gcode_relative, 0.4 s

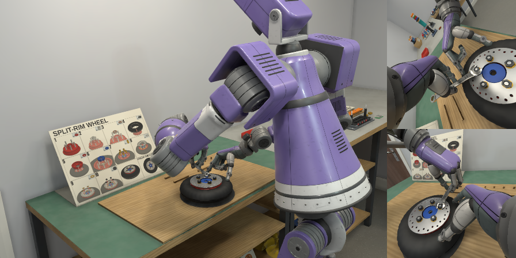R 370 -55 64, 1 65 -76, 100 -1 1, 66, tips 17 -11 123, 15 97 126, 6 43 74, -10 40 66. L 456 -31 91, 24 0 -97, 15 99 4, 8, tips 15 -34 124, 24 -57 125, 6 -57 126, -10 -43 55. Base. Camera -591 967 709, 69 -65 -31, -70 -71 -5

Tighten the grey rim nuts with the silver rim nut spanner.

T1 G91 G1 X0.0 Y0.0 Z0.0 A0.0 B0.0 C0.0 S65.9
T1 M100 (index) 0.0 8.6 -3.6
T2 G91 G1 X0.0 Y0.0 Z0.0 A0.0 B0.0 C0.0 S0.0
